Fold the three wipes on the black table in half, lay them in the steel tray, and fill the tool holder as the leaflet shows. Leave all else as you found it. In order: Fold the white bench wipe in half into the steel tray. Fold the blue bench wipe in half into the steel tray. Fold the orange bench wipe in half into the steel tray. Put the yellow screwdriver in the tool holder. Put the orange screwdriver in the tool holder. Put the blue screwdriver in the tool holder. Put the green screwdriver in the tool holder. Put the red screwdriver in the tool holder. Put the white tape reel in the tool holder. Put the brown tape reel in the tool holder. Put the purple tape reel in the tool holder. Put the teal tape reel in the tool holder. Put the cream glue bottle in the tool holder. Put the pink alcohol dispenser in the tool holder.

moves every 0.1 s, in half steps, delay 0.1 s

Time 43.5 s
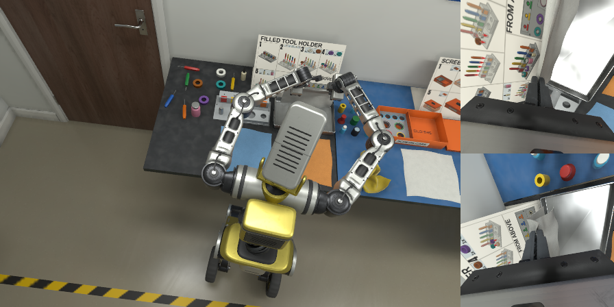C560 R639809510506588546489547412003e660770417 L595809516506588546490547412003e528767455

R500528500 L500528500
R501528504 L499528506
R503526510 L500526510
R503524513 L501524514
R502524509502500499500 L500524510
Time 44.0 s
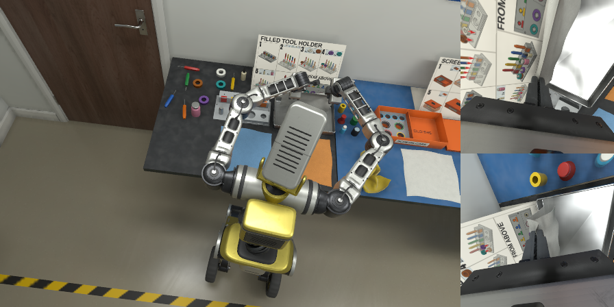C560 R639817512505588546490547412003e659773418 L595817517506588547490547412003e529770455

R500524503 L500524503
R499522493 L499522493
R500522484 L497524484
R500524477 L497524477
R496524473 L496522473
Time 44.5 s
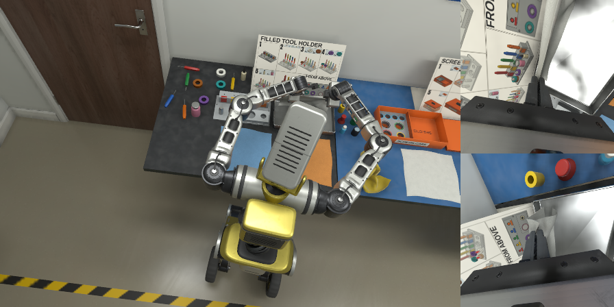C560 R639823510506588547490547412003e662776416 L595823515506588547490547412003e527773457

R496522470 L496522470
R496522470 L495522471
R499522470e519502479 L496522470
R497522471e516498482 L496522470
R497522471 L495524471
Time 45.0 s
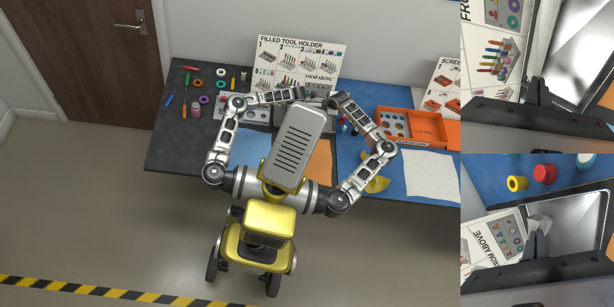C560 R638830502505588547490547412003e667777411 L594830507506588547490547412003e522774458

R497524471 L496524473
R497526471 L496524473
R497524471 L496524473
R497524474 L497524474
R498524476 L497522474
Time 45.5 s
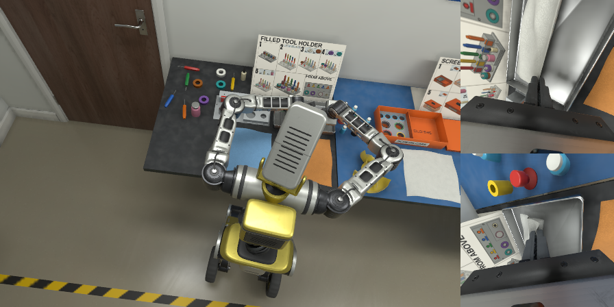C560 R637836494505588547490547412003e671780406 L593836499506588547490547413003e520775459

R497522477 L497522477
R498520478 L497522480
R498520481 L496520483
R499518483 L497516484
R500512487 L498512488
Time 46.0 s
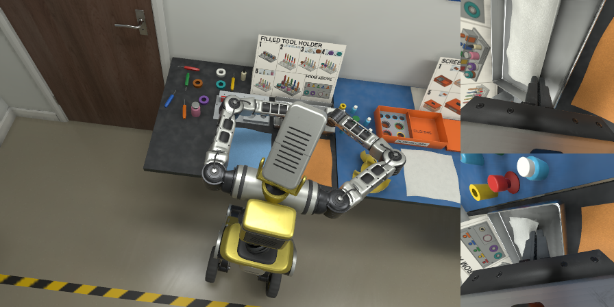C560 R637842488505588547490547412003e674782403 L592842493506588547490547412003e519777459

R499508493 L499508493
hold
L499502498
hold
hold
R500500500500500500515 L500500500501500502514
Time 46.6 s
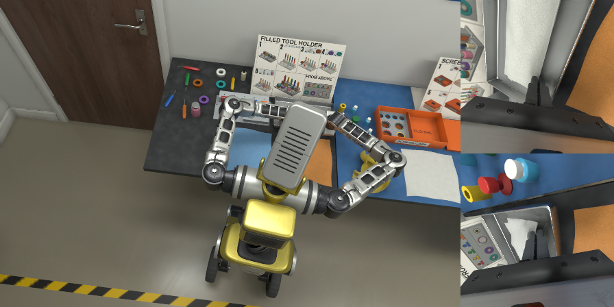C560 R636844487505588547490547412003e674782403 L592844492506588547490547412003e519778459

R500500500500500500514
L500498500500500500500
R500500500
hold
hold
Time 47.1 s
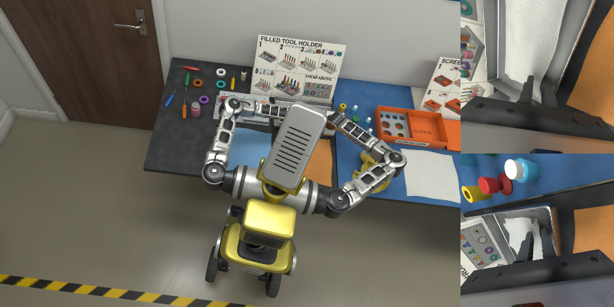C560 R637844487505588547490547412017e674782402 L592843492505588547490547413017e519778459

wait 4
R500498500
R500494497 L502496499
R499488496 L500490497
R499484496 L499484493
R499480493 L499480493
R498478491 L499476493
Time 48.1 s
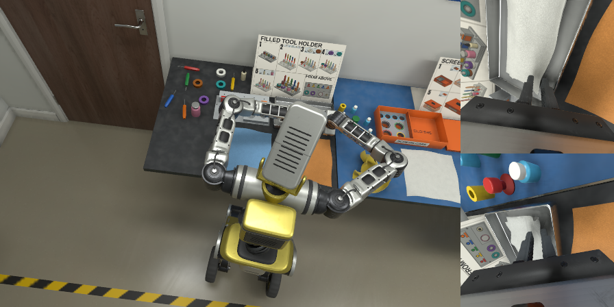C560 R636840485505588547490547412017e675781401 L592840491505588547490547413017e519776459

R497474490498502501500 L497472490497500500500
R496468488496502501534 L494470487496500501534
R490460485493500501500 L490462485491502502500
R488456482488500502500e495474504 L488456482488500502500
R484450480486500501500e492466506 L484450480487500503500
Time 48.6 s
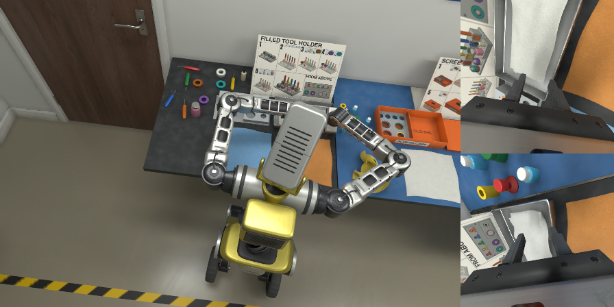C560 R634830482505591542489542410051e675776401 L590831487505591542490542410051e516771459

R482448478486500501500 L482448478486500501500
R484454480487500503500 L484454480486500501500
R487462484488500502500 L487462484488500502500
R491474489491500502500 L493474488493500501500
R493484495496500501500 L495484494496500501500
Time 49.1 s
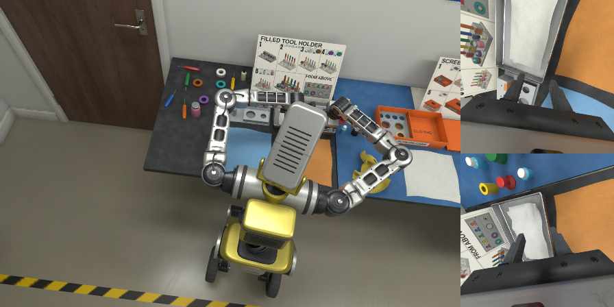C560 R631819477503595532489532406051e673770402 L586819482504595532489532406051e512765458

R497494497
L500498500
hold
hold
R493502498497500500500 L493502498
R484504493 L482504494497500500500
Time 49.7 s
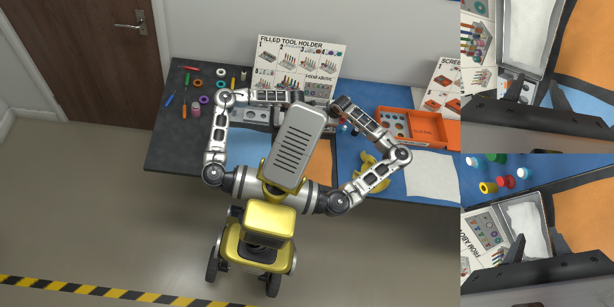C560 R630818476503595531489531406051e672770403 L586818482504595531489531406051e511765458

R466508486496500501500 L466508486496500501500e468498502
R450512479493500501500 L451512480493500501500e453498502
R435516473493500501500 L436516475491500502500
R427518469491500502500 L425518470490500500500
R422518467488500502500 L422520467488500502500
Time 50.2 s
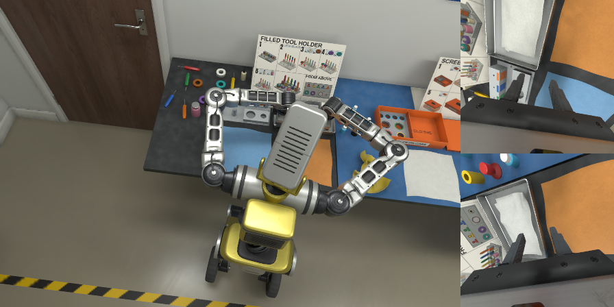C560 R617821471503597526488526404051e668770409 L573821476503597525488525404051e497766459

R418518466488500502500e462490539 L420520467488498502500
R418518466490500500500 L420520467488498502500
R418518466490500500500 L420518467488500502500
R418520466488498502500 L420518467490500503500
R420520464488498502500 L420518467490500503500
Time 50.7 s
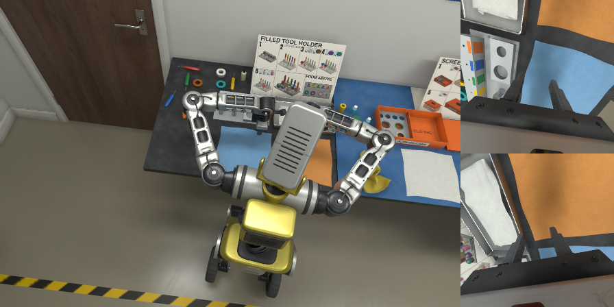C560 R595826461502599515488515402051e656769420 L550826467502599515489516402051e475770454

R420518464490500503500 L420520467488500502500
R418518466490500503500 L418520468488500502500
R420520467488500502500 L420520467488500502500e432512454
R422520467488500502500 L424520469490500503500
R432524470491500502500e445508524 L432524473491500502500
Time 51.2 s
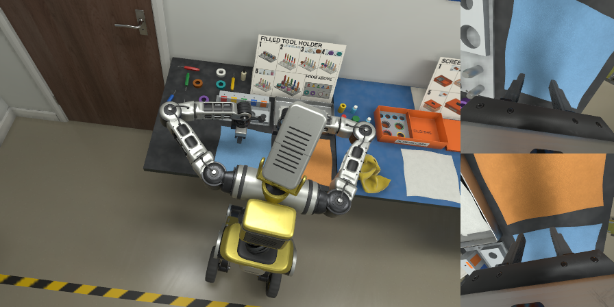C560 R573832452501600505488505401051e639772430 L528832458501600505489505401051e455774442

R444530475494500502500 L443530477491500502500
R462538484496500501500 L462536484
R478542492 L480542491
R492540496498500501500 L491542495498500501500
R499536498 L497536500
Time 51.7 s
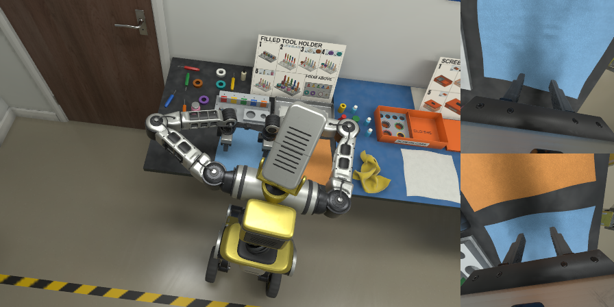C560 R561841447500600500488500401051e631777433 L517842453500600500489501401051e447780435

R500526500 L498526501
R500516500 L500514500
R500506500 L500506500
hold
hold
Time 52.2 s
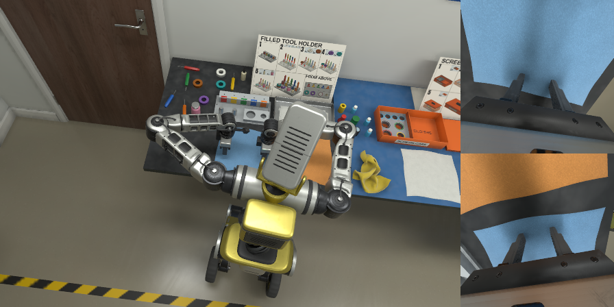C560 R561846447500600500488500401051e631779433 L517847453500600500489500401051e447781436

hold
R500502500
R500504500 L500502500
R500506500 L500504500
hold
R500504500
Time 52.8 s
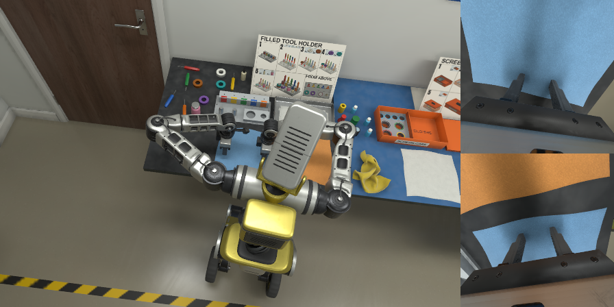C560 R561847447500600500488500401051e631780433 L516847453500600500489500401051e447782436

R500504500 L500502500
R500504500 L500504500
R500506500
hold
L500502500
R500506500500500500492 L500504500500500500492
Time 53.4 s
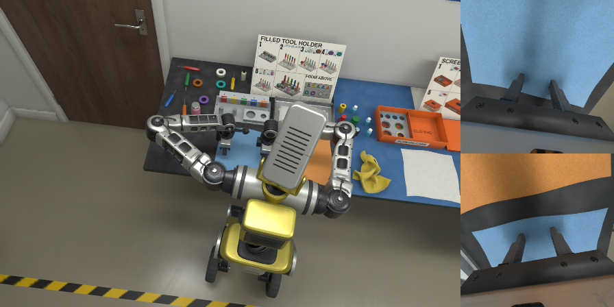C560 R561848447500600500488500401051e631780433 L516848453500600500489500401051e447782436

hold
hold
L501504502
R500506500500500500494 L501504502500500500495
hold
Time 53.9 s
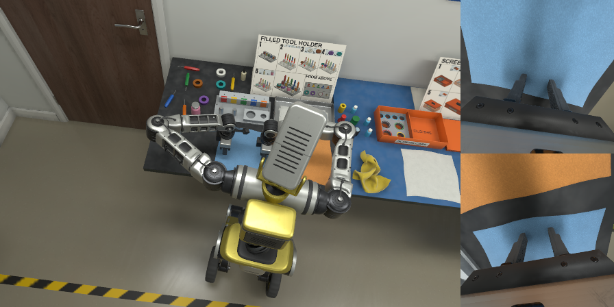C560 R561848446500600500488500401039e631780433 L517848453500600500489500401039e448782436

hold
hold
R500506500500500500494 L501504502499500498493
hold
L500506500500500500500
hold
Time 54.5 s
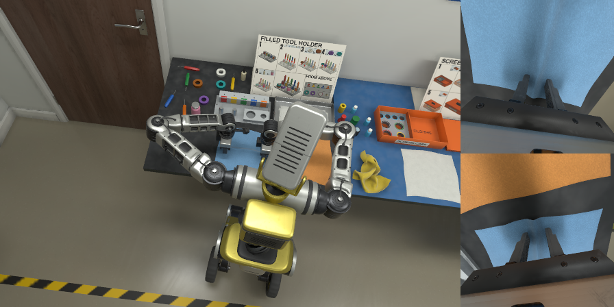C560 R561848446500600500488500401034e631780433 L517848453500600500489500401032e448782436

R501506502500500500493 L500504500500500500494
L500506500
hold
hold
R501508502500500500494 L498506501500500500494
hold
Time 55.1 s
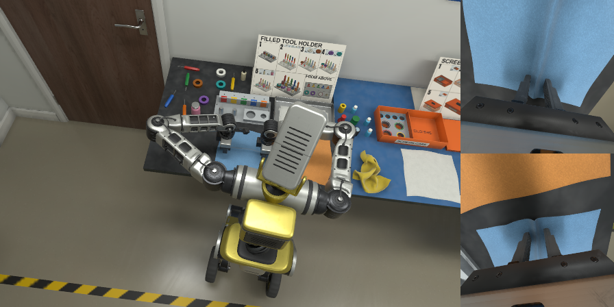C560 R561848446500600500488500401023e631780433 L517848453500600500489500401022e448782436

R501506502
hold
R501506502500500500493 L498506501500500500493
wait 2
R500508500
R500508500500500500494 L500506500500500500494
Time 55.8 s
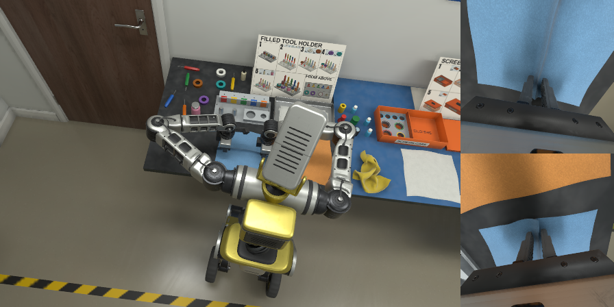C560 R561848446500600500488500401017e631780433 L517848453500600500488500401017e447782436

hold
R501506502
hold
R501506502500500500496 L498506501497500500496
hold
L500504500500498500500
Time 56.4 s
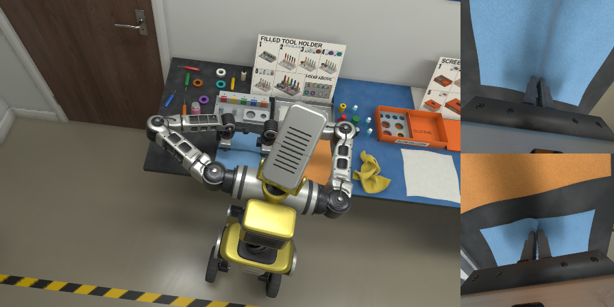C560 R561848446500600500488500401007e631780433 L517848453500600500488500401006e447782436

L500506500
L500506500500500500495
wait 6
L499508498
hold
hold
L499506498
hold
hold
hold
L499508498
hold
hold
L499506498
hold
hold
hold
L499508498
hold
hold
L499506498
R500508500
hold
hold
R500506500 L499508498
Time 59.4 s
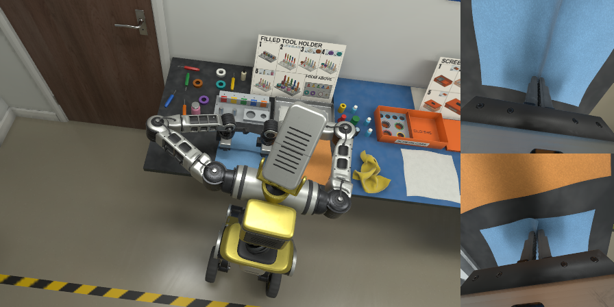C560 R561848446500600500488500401006e631780433 L517848453500600500489500401003e447782436

hold
L499506498
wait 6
L499508498
hold
L499506498
hold
hold
L499508498
hold
hold
hold
hold
L499506498
hold
R500504500 L499508498
hold
R500506500500500500495
hold
hold
hold
hold
R500504500 L499504498
R500500500 L499502498
R500496500 L499496498
R501488502 L499490498
R501480502 L498482501
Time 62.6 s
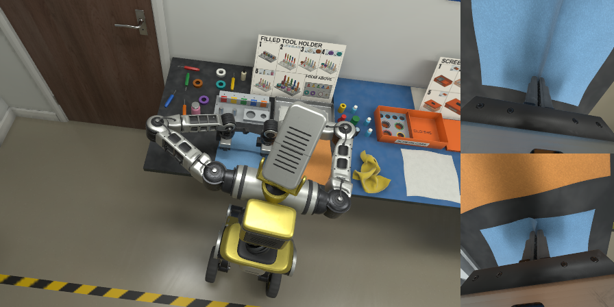C560 R561847446500600500488500401003e631779433 L517847453500600500489500401003e447782435

R500476500497498500500 L498476501
R500474500 L498472501498502501500
R500468500500500500500 L500468503
R503462500 L500462500
R502458499 L500456500
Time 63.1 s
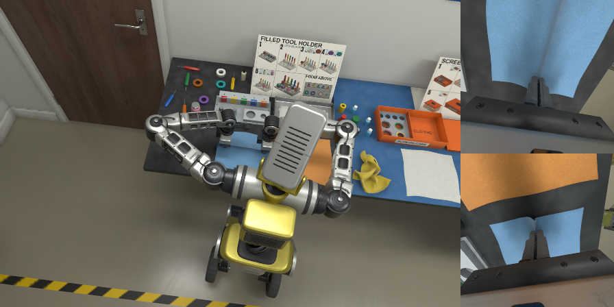C560 R561839447500600499489499401003e632775433 L516839453500600499488499401003e447779435

R500452500 L500452500
R500450500 L500452500
R501450502e501468494 L500450500
R501450502 L500450500
R500450500 L500450500
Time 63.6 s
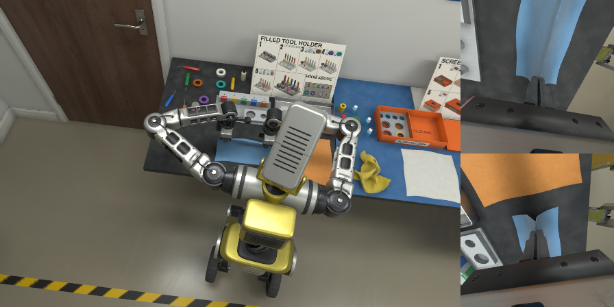C560 R561825447500600500489500401003e632768432 L517826453500600499488499401003e447775435

R500450500 L498450501
R500450500 L498450501e504476499
R500452500 L500454500
R500460500 L500460500
R500468500 L500468500
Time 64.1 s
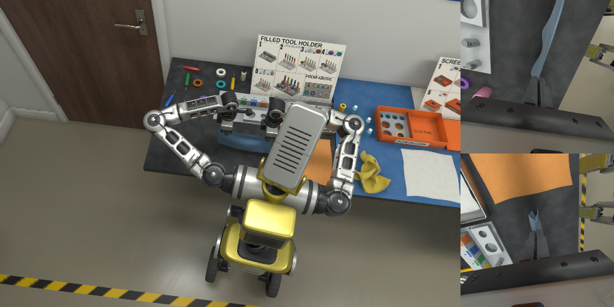C560 R561812447500600499489499401003e631762430 L517812453500600499488499401003e448770435

R500478500 L500478500
R501488502 L500488500
L500494500
R500498500
hold
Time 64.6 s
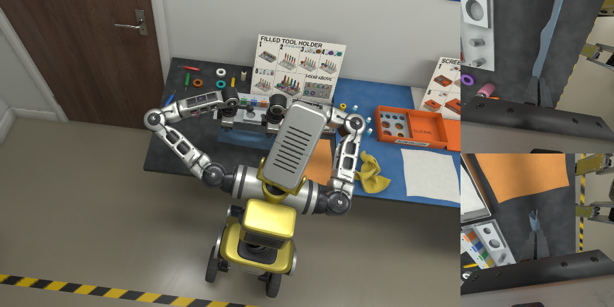C560 R561808447500600499489499401003e631760430 L517808453500600499488499401003e449768435

hold
hold
hold
hold
hold
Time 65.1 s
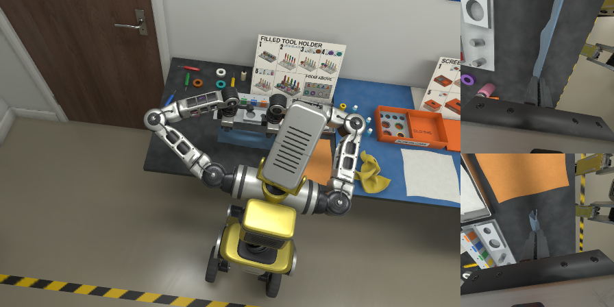C560 R561807447500600499489499401003e631760430 L517808453500600499488499401003e449768435

hold
hold
hold
hold
hold
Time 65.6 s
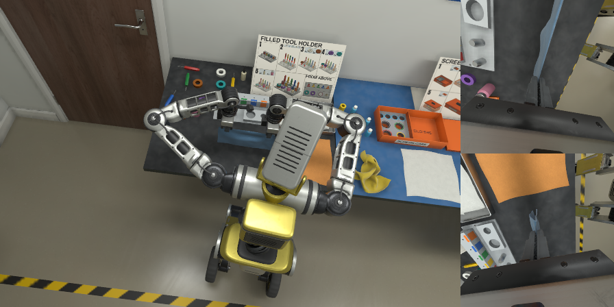C560 R561807447500600499489499401003e631760430 L517808453500600499488499401003e449768435

hold
R505500503 L505500503
R512498506 L511500507
R522498511503500500500 L520498509503500500500
R531496516504500499500 L530496515504500499500
R543494522506500498500 L543494522507500499500
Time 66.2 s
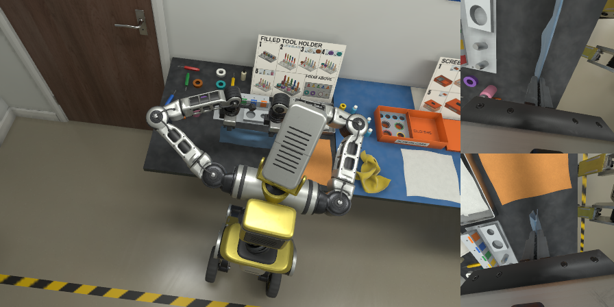C560 R566807449500600501489501401003e634761429 L521807456500600501488501401003e452767438

R553494527506500498500e540494483 L553492527507500499500
R562492532507500499500 L561492531507500499500
R566492534507500499500 L565492533509500498500
R568492533509500498500 L566492531509500498500
R569490535509502498500 L566490531509500498500e560478526
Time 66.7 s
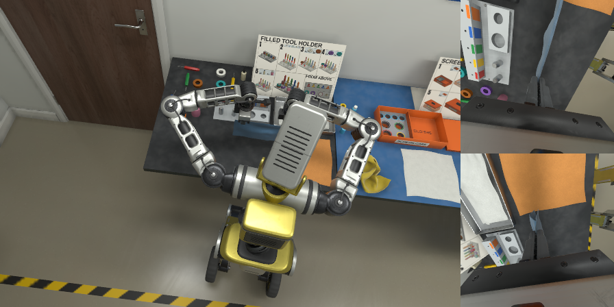C560 R582805458501600508489508401003e647761423 L538805464501600508488508401003e467762448

R567490536509502498500 L568490533509498498500
R568492537509500498500 L567492536509498498500
R567494539509500498500 L564494538510500500500
R564494541509500498500 L563494540512500498500
R562496545510500497500e523502481 L561496544512500498500
